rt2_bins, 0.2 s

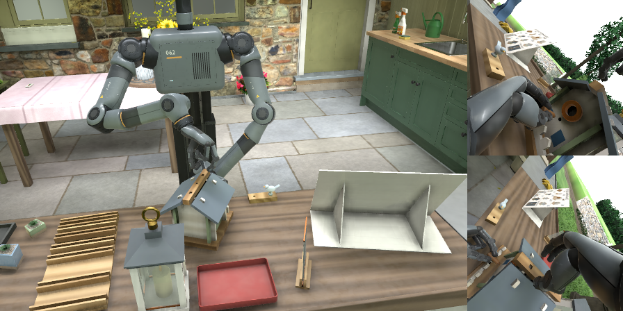R 534 5 1054, 30 -14 -94, 41 91 -1, 44, tips 17 16 124, 26 77 124, 6 77 125, -13 40 67. L 470 37 891, 92 -40 -1, -40 -92 -1, 2, tips 16 -37 123, 24 -56 125, 6 -55 124, -13 -42 57. Base. Camera 1574 -22 1640, -87 11 -47, 15 99 -3

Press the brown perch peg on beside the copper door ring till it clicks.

0 128 128 113 130 128 129 138 128 128 128 128 128 128 128 128 128 128 128 128 128 128 128 128 128 128 255 128 128 128 128 128 128 128 128 128 128 128 128 128 128 128
